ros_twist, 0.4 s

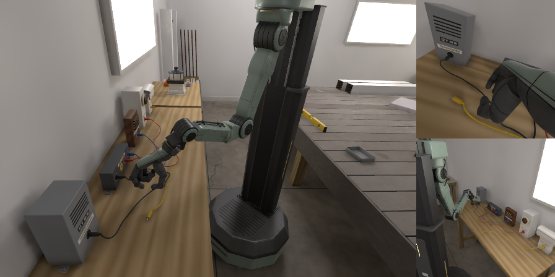R 704 -31 60, 26 21 -94, 65 -76 1, 12, tips 22 34 129, 24 79 131, 8 52 89, -13 48 79. Base. Camera 989 546 627, -62 -61 -49, -71 70 4

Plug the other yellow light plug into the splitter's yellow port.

twist: {linear: {x: 0.019, y: 0.057, z: -0.018}, angular: {x: 0.02, y: 0.01, z: 0.40}}
gripper: {position: 0.012}
thumb: {thumb_x: 0.000, thumb_y: 0.000, thumb_z: 0.000}
index: {index_x: 0.000, index_y: 0.000, index_z: 0.000}
middle: {middle_x: 0.000, middle_y: 0.000, middle_z: 0.000}
ring: {ring_x: 0.000, ring_y: 0.000, ring_z: 0.000}
cmd_vel: {linear: {x: 0.000, y: 0.000}, angular: {z: 0.000}}
